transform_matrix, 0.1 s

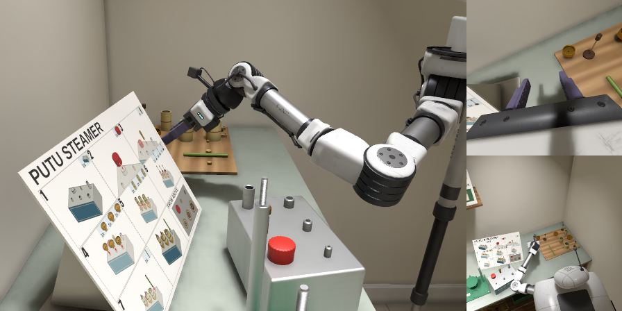R 867 106 141, 76 1 -65, 1 -100 0, 59. Camera 585 1030 473, 13 -92 -37, -99 -16 6
matrix: 0.651 0.007 0.759 0.867 0.003 -1.000 0.006 0.106 0.759 -0.001 -0.651 0.141; gripper: 0.059

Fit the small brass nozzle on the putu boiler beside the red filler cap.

matrix: 0.665 0.016 0.747 0.904 0.012 -1.000 0.011 0.070 0.747 0.002 -0.665 0.128
